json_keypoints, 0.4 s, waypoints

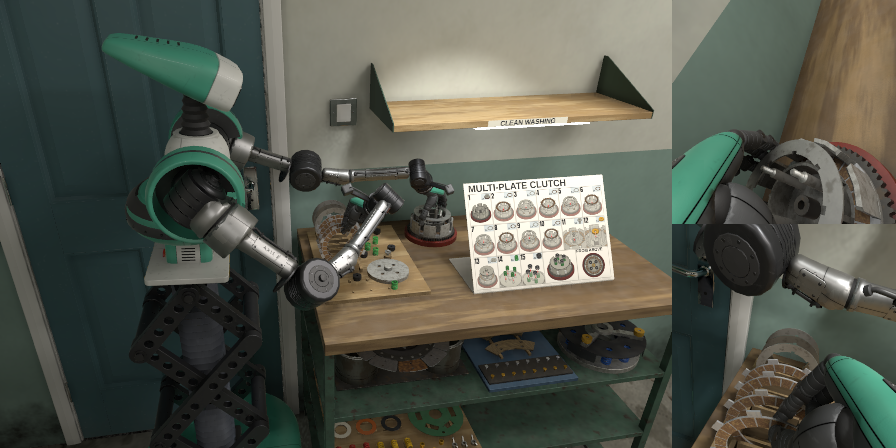R 386 86 137, -41 21 -89, 8 98 19, 0, tips 15 41 124, 17 54 125, 6 45 62, -10 43 56, -22 42 51. L 708 257 73, -1 15 -99, -77 -64 -9, 96, tips 18 20 119, 22 -115 120, 4 -110 124, -12 -107 123, -28 -105 102. Base. Camera 143 -1204 801, 15 88 -44, 99 -17 0
{"right": {"points": [435.0, 61.0, 243.6, 385.3, 76.2, 134.9, 387.0, 95.7, 138.7], "thumb": [15.2, 40.7, 123.6], "index": [16.6, 53.8, 125.3], "middle": [6.4, 45.2, 62.4], "ring": [-10.1, 43.2, 56.2], "little": [-22.0, 41.8, 50.6]}, "left": {"points": [709.7, 239.1, 192.0, 663.7, 220.0, 68.3, 752.5, 293.9, 78.3], "thumb": [17.8, 20.1, 118.5], "index": [21.6, -115.0, 119.5], "middle": [4.4, -109.9, 123.9], "ring": [-12.2, -106.7, 122.6], "little": [-28.4, -104.6, 101.7]}, "base": [0.0, 0.0, 0.000]}

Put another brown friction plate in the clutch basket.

{"right": {"points": [435.0, 61.3, 243.6, 385.3, 76.4, 135.0, 387.0, 96.1, 138.8], "thumb": [16.0, 51.2, 119.7], "index": [18.2, 43.2, 121.0], "middle": [6.4, 45.2, 62.2], "ring": [-10.3, 43.4, 56.2], "little": [-21.6, 41.8, 50.6]}, "left": {"points": [708.3, 239.9, 188.9, 662.7, 221.6, 65.0, 751.8, 295.1, 75.7], "thumb": [14.8, 30.1, 113.1], "index": [21.6, -123.8, 112.4], "middle": [4.4, -122.8, 114.7], "ring": [-12.2, -118.4, 114.4], "little": [-28.5, -117.6, 92.7]}}
